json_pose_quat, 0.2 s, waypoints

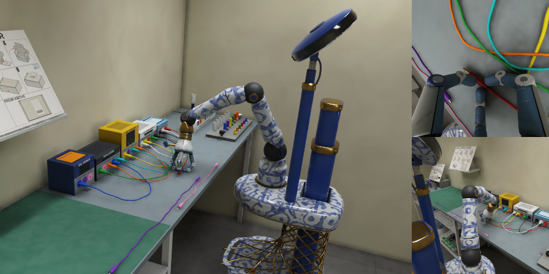R 438 284 806, -8 44 -90, 16 -88 -45, 17, tips 0 -16 132, 15 8 132, -14 8 132. Base. Camera -186 1846 1573, 30 -90 -33, -94 -34 8
{"arm": {"position": [0.438, 0.284, 0.806], "rotation": [0.228, -0.970, -0.086, 0.022], "gripper": 0.017, "thumb": [0.000, -0.016, 0.132], "index": [0.015, 0.008, 0.132], "middle": [-0.014, 0.008, 0.132]}, "base": [0.000, 0.000, 0.000]}

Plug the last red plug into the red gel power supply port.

{"arm": {"position": [0.438, 0.284, 0.804], "rotation": [0.227, -0.970, -0.086, 0.022], "gripper": 0.010, "thumb": [0.000, -0.013, 0.132], "index": [0.011, 0.006, 0.132], "middle": [-0.011, 0.006, 0.132]}}
